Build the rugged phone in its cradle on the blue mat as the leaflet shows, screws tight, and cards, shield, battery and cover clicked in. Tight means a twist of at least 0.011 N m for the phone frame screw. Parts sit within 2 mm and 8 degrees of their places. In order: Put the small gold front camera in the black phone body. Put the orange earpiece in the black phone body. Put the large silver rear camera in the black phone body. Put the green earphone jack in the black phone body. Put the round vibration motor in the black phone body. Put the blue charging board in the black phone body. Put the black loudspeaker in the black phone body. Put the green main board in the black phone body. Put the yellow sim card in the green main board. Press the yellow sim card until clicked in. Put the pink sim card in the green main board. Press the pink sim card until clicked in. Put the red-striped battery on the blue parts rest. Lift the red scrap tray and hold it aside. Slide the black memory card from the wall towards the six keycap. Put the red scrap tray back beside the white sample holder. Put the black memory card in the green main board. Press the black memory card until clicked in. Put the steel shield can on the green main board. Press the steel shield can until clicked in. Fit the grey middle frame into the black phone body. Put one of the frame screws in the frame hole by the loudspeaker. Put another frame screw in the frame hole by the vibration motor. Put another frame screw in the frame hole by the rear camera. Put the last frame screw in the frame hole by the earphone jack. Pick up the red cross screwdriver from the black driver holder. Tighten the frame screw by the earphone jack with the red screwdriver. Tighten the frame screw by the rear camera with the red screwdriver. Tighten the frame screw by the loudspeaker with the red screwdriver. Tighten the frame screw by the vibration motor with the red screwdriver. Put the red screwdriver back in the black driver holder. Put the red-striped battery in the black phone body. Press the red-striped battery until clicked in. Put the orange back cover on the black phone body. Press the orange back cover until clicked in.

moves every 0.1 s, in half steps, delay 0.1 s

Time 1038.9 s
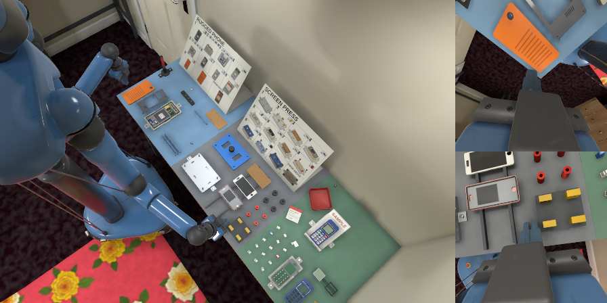C567 R499855318547581537562500422004e404798340 L370836492500600500464500407000e316799429

R494508494
R491510492
R488510489
R486510488
R488510489 L498502496
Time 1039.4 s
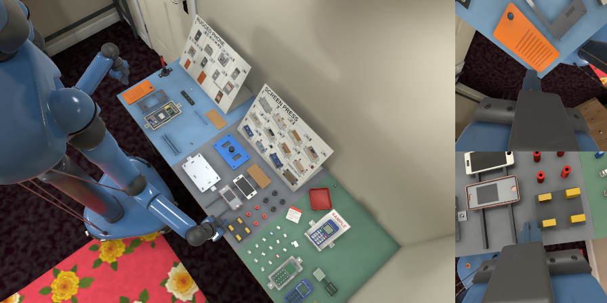C567 R499855317547580537562500422004e403798340 L371836492500600500464500407000e316799429

hold
hold
hold
hold
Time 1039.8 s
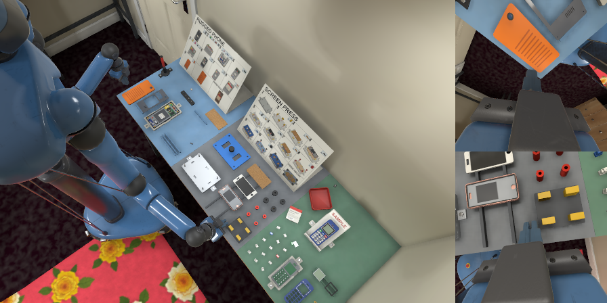C567 R498855317547580537562500421004e403798340 L371836492500600500464500407000e316799429

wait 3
R491510492
R488510489
R486510488
R487510491
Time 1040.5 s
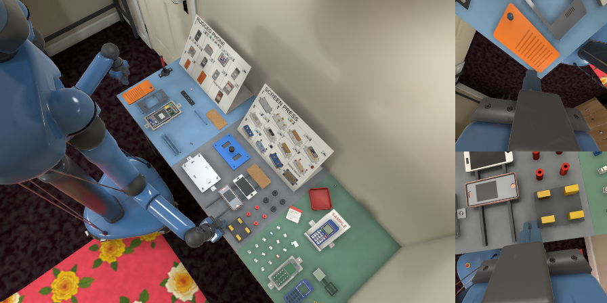C567 R497855316547580537562499422004e403798340 L371836492500600500464500407000e316799429

R488510492
hold
hold
hold
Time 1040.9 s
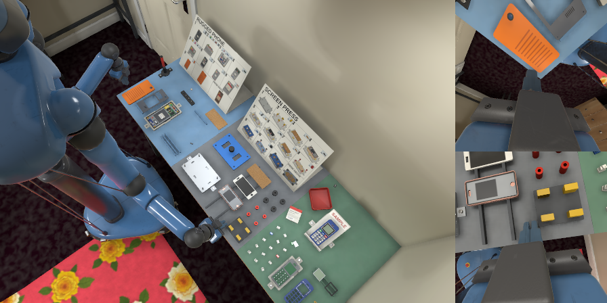C567 R497855316547580537562499421004e403798340 L371836492500600500464500407000e316799429

hold
hold
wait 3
R492510494
hold
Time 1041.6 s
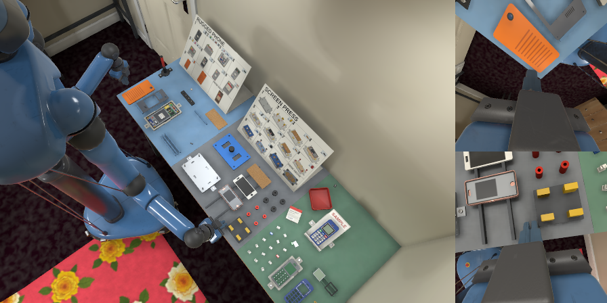C567 R497855316547580537562499421004e403798340 L371836492500600500464500407000e316799429

R492510494
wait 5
R495508497
R498508499
R500502500
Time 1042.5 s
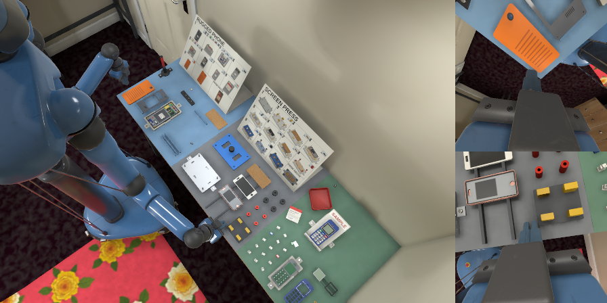C567 R497855315547580537562499421004e403798340 L371836492500600500464500407000e316799429

R498496499497500505516
R489498491488500518500
R479504484476500532500
R470508477466500544500
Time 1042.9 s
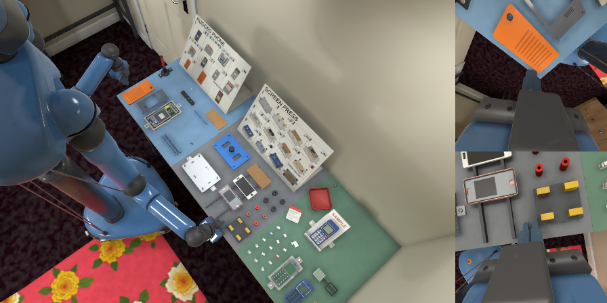C567 R496854315542585533562500421013e403798340 L371836492500600500463500407000e316799429

R464508471462500549500
R468504472464500546500
R472504477472500539500
R484502484483500522500
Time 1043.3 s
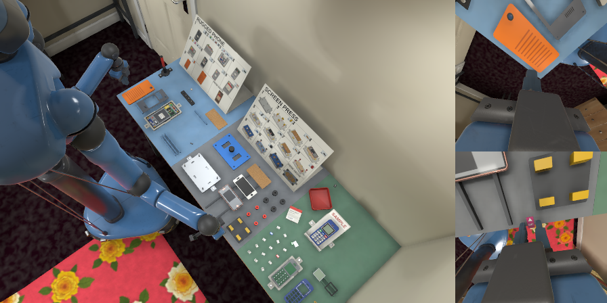C567 R489855310510599508562500421020e409797340 L371836492500600500464500407000e316799429

hold
hold
R497502498
hold
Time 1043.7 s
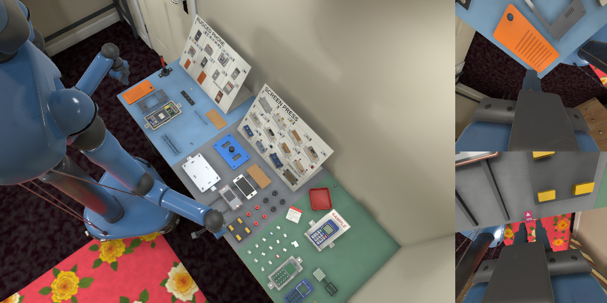C567 R488855308500600500562500421020e411797340 L371836492500600500464500407000e316799429

hold
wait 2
R496504499
R496508499502502501500
R497510501
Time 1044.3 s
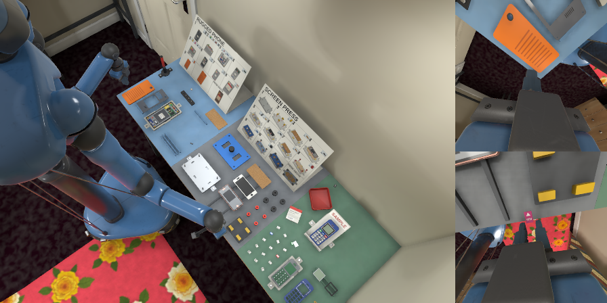C567 R488856308500600500562500421020e411797340 L371836492500600500464500407000e316799429

R498508499
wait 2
R498506496
R498508496
hold
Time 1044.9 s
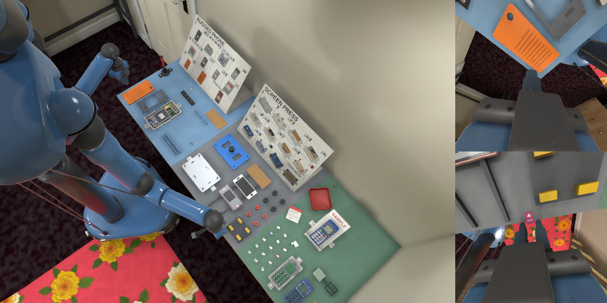C567 R488857309500600500561500421020e411796340 L371836492500600500464500407000e316799429

hold
hold
R498504499
R497500498
hold
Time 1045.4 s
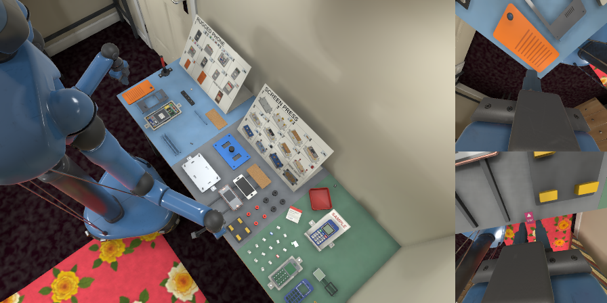C567 R488857309500600500561500421020e411796340 L371836492500600500464500407000e316799429

hold
R497502498
R497504498
hold
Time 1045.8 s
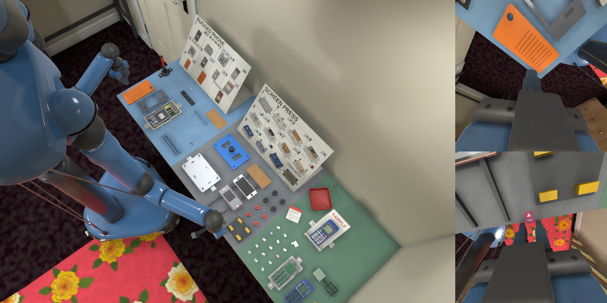C567 R487857309500600500561500421020e411797340 L371836492500600500464500407000e316799429

R498504496
hold
hold
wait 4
R498500499
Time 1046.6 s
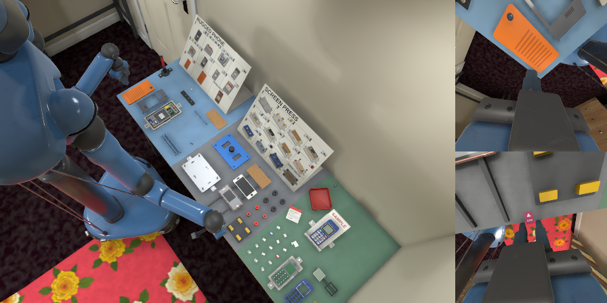C567 R487857309500600500561500421020e411796340 L371836492500600500464500407000e316799429

hold
hold
R497502498500500500497
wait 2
R497502498500500500497
hold
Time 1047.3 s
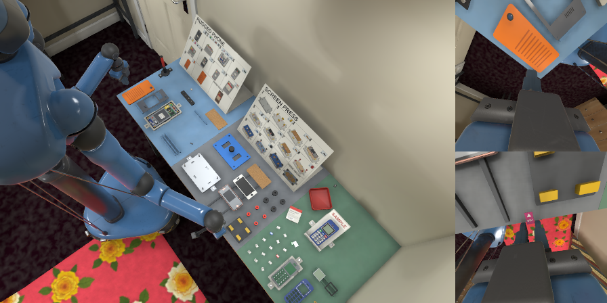C567 R487857309500600500561500421017e411797340 L371836492500600500464500407000e316799429

hold
R497500498500500500505
hold
hold
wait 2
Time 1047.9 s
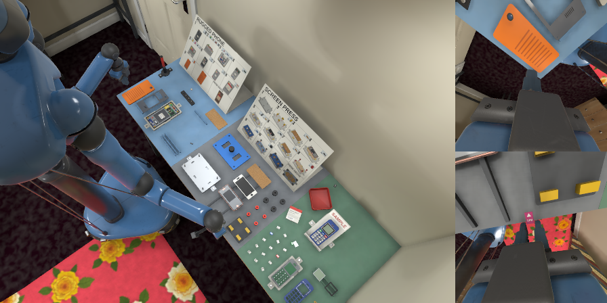C567 R487857309500600500561500421019e411797341 L371836492500600500464500407000e316799429

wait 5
R499500497
R499496497
R497494498
R497494498
R497496498
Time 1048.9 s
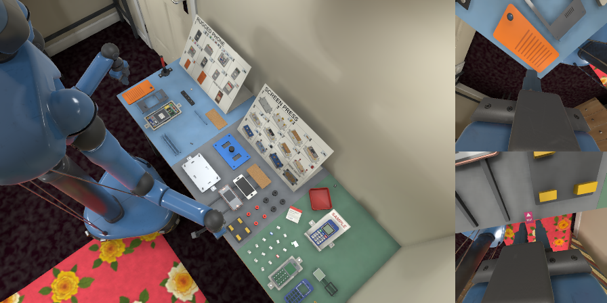C567 R487856309500600500561500421019e411797340 L371836492500600500464500407000e316799429

hold
hold
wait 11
R497506498
R497510498
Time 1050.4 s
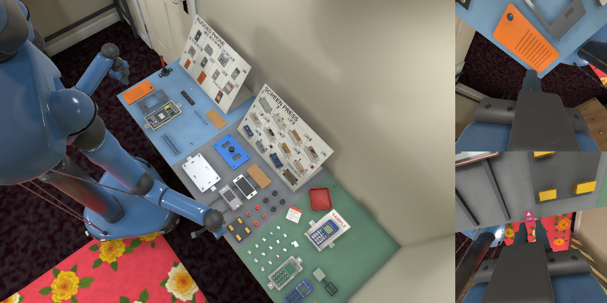C567 R487855309500600500561500421019e411797340 L371836492500600500464500407000e316799429

R497510498501500498500
R497508498
hold
hold
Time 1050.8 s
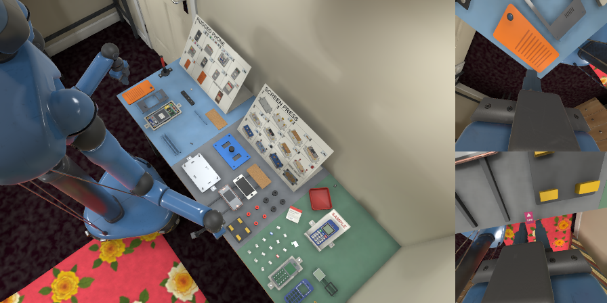C567 R487857309500600500561500421019e411797341 L371836492500600500464500407000e316799429

R498502499
hold
R497502498500500500497
hold
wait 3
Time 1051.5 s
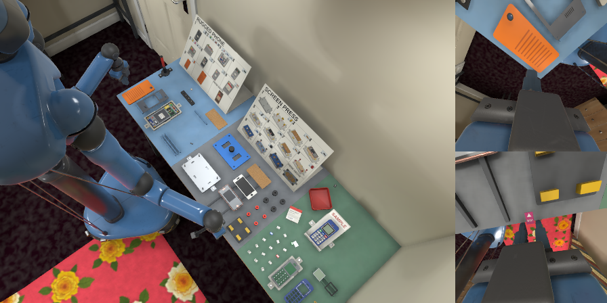C567 R487857309500600500561500421019e410797341 L371836492500600500464500407000e316799429

R498500499500500500497
hold
hold
R498502496502500501497
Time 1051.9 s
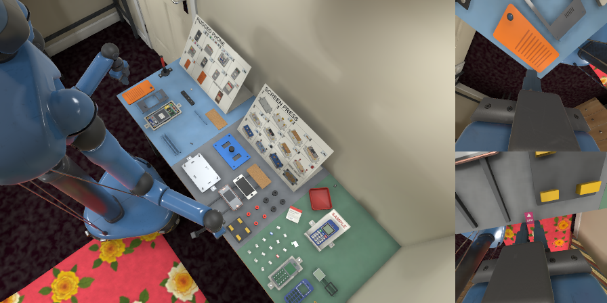C567 R487857309500600500561500421014e410797341 L371836492500600500464500407000e316799429

hold
R498502496500500500496
R497498498500500500508
R497484498
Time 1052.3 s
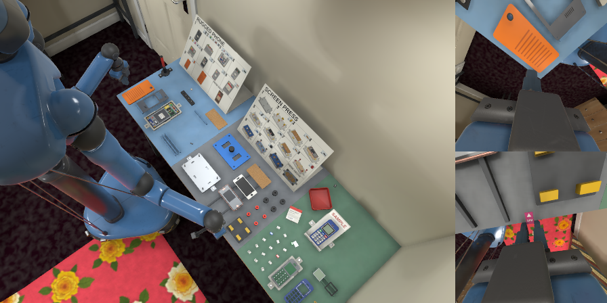C567 R487857309500600500561500421014e411797340 L371836492500600500464500407000e316799429

R497466501
R493448507
R487438520
R477440545
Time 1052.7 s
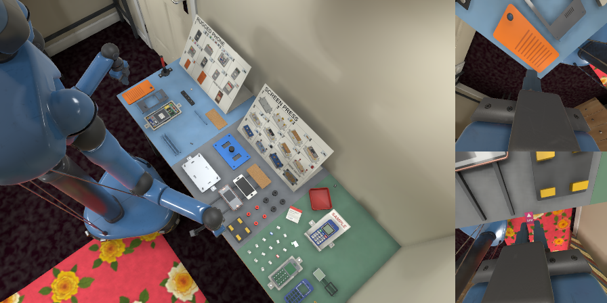C567 R487848310500600500561500421014e410797341 L371836492500600500464500407000e316799429

R468452570
R459472586
R457492594
R455502595
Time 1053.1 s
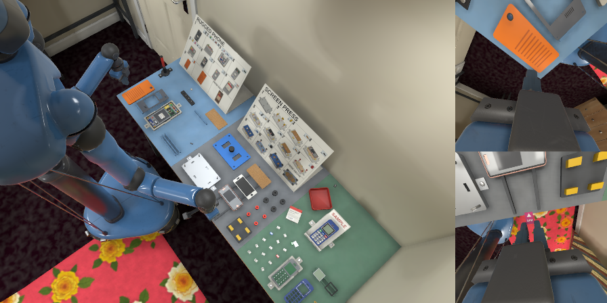C567 R480839327500600500561500421014e403799347 L371836492500600500464500407000e316799429

R455504595
R455504595
R455504595
R454504597
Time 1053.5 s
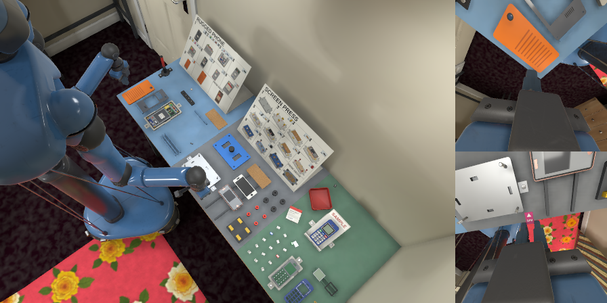C567 R470838348500600499561500421014e390800351 L371836492500600500464500407000e316799429

R454504597
R455504595
R457504596
R456504598
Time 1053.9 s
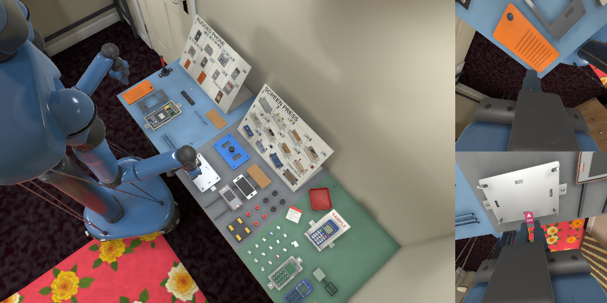C567 R461838370500600499561499421014e381799350 L371836492500600500464500407000e316799429

R456504598
R454506597
R453506599
R455504600
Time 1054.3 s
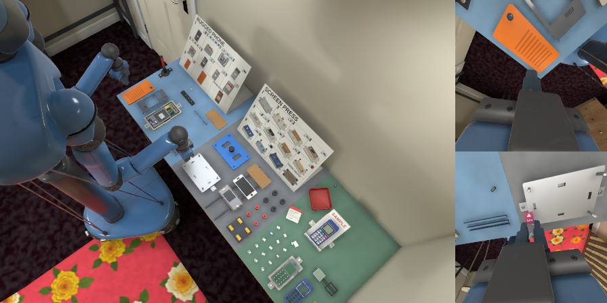C567 R451839391500600499561500421014e380799346 L371836492500600500464500407000e316799429

R455504600
R455504600
R455502600
R455502600
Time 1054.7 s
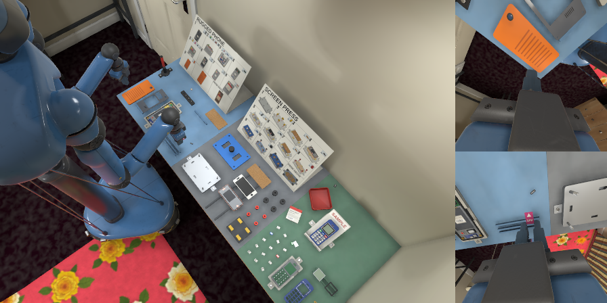C567 R442839413500600500561500421014e386800348 L371836492500600500464500407000e316799429

R455504600
R455504600
R453502599
R453504599
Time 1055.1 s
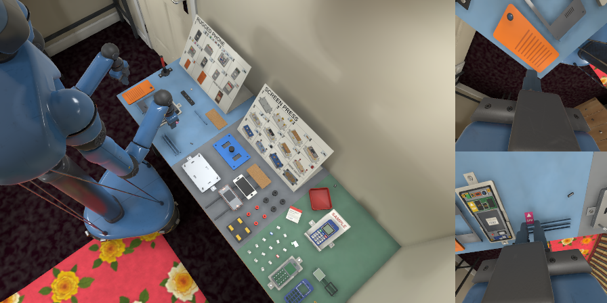C567 R433839434500600500561500421014e393799359 L371836492500600500464500407000e316799429

R455508600
R459520590
R463534576
R474544550
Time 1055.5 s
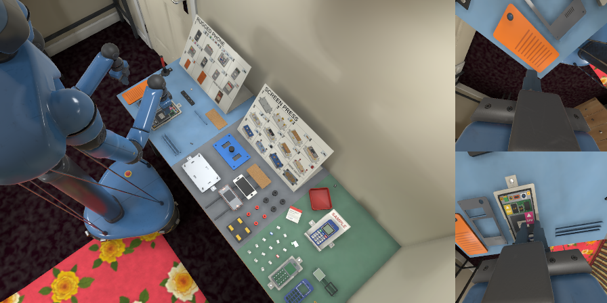C567 R424842455500600500561500421014e396797374 L371836492500600500464500407000e316799429

R485548526
R493540510
R496526499
R497512498
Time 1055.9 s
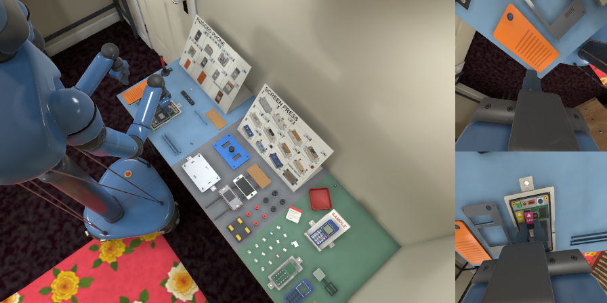C567 R421851460500600500561500421014e396795379 L371836492500600500464500407000e316799429

hold
hold
hold
hold
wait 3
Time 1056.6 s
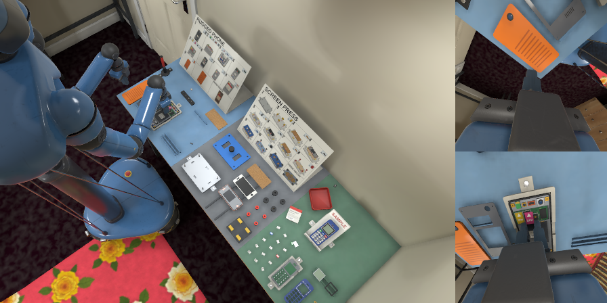C567 R421851460500600500561501421014e396795379 L371836492500600500464500407000e316799429

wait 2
R496506499494498506500
R494510498489498512500
R494510498491500511500
R497510498494500506500
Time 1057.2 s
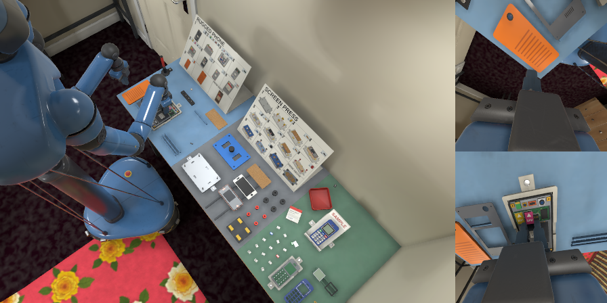C567 R421853460494600495562500422014e397794382 L371836492500600500464500407000e316799429

R497506498498500503500
R497504498500500500510
R497504498500500500504
hold
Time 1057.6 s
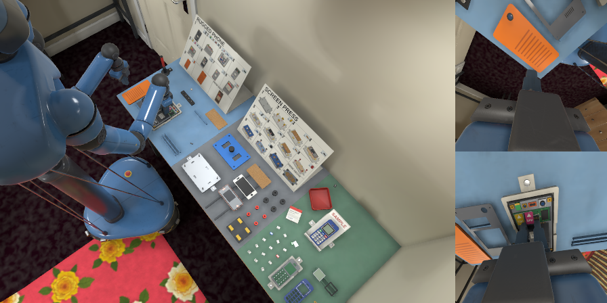C567 R421853460492599494562500421014e398794383 L371836492500600500464500407000e316799429

hold
R497504498
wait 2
R497498498
R497492498
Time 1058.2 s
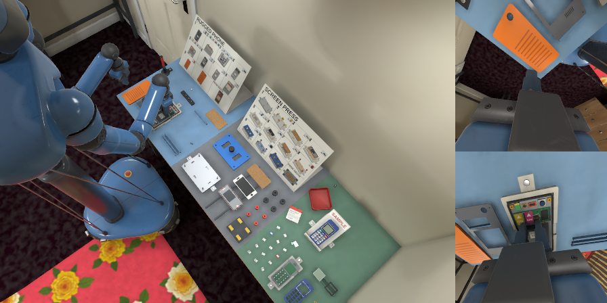C567 R421853460492599494562500421018e398794383 L371836492500600500464500407000e316799429

R497488498
R498490499504500498482
R503496509524500489500
R511498519546498482500
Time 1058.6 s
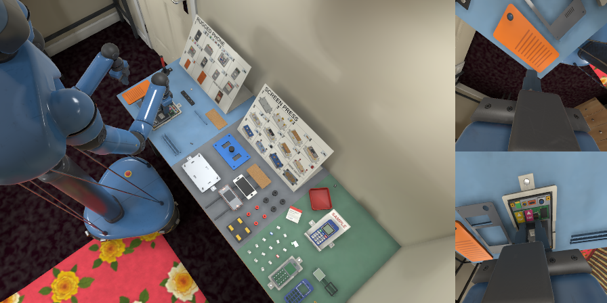C567 R421851460492600495562501421018e398794383 L371836492500600500464500407000e316799429

R518500527559496477500
R522500529562494476500
R514504519543496483500
R504510508520498492500
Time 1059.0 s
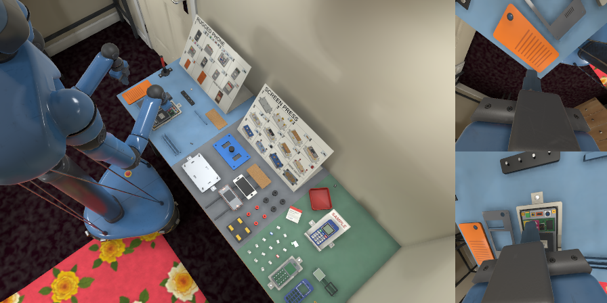C567 R425851466506594534566522428000e393799366 L371836492500600500464500407000e316799429

hold
hold
hold
R497502498
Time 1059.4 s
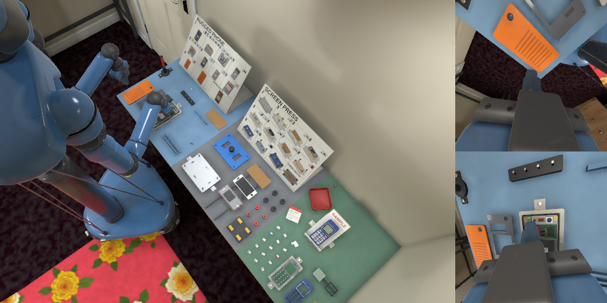C567 R426852467509590542567526430000e392799362 L371836492500600500464500407000e316799429

hold
R497506498
R497510498
R497512498
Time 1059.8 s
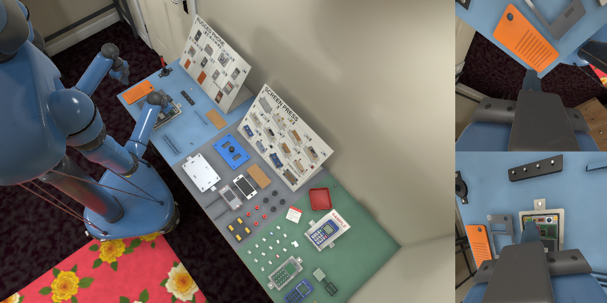C567 R426852467509590542567526430000e392799362 L371836492500600500464500407000e316799429

R497512498
hold
hold
R497496498485502504500
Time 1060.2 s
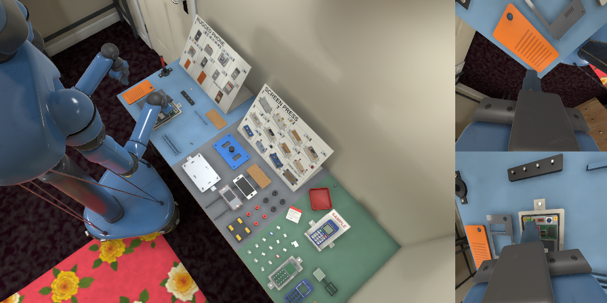C567 R426852467509590543567526431000e392799362 L371836492500600500464500407000e316799429

R496492499467506509500
R496492502446506512500
R496488499435506514500
R496486499456504512500
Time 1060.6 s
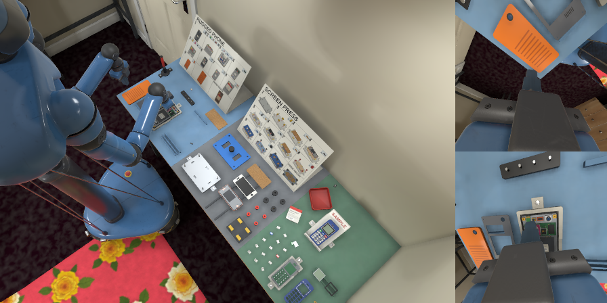C567 R426852467505598520564512424000e396797375 L371836492500600500464500407000e316799429

hold
R496500495497500501500
hold
hold
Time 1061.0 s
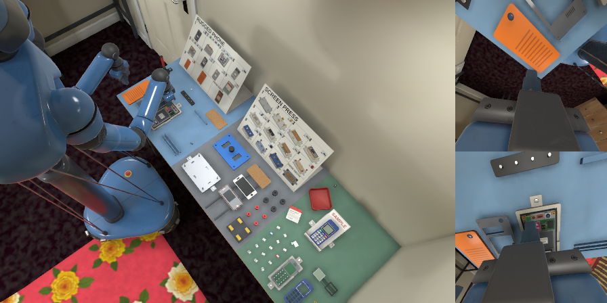C567 R426850468500600500562500421000e399792386 L371836492500600500464500407000e316799429

hold
hold
hold
R498500499
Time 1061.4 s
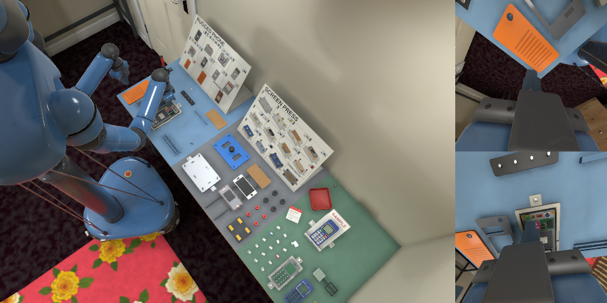C567 R426850467500600500562500421000e399792386 L371836492500600500464500407000e316799429

hold
hold
hold
R498502499
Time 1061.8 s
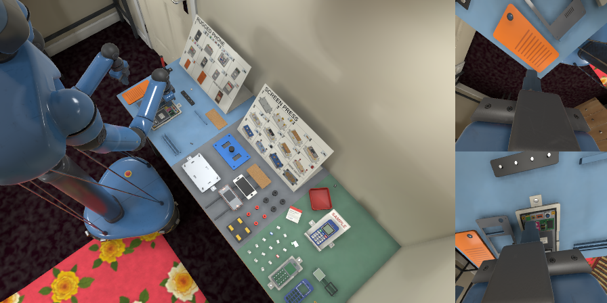C567 R426850468500600500562500421000e399792387 L371836492500600500464500407000e316799429

hold
hold
hold
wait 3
R497484498 L503502495500492500530
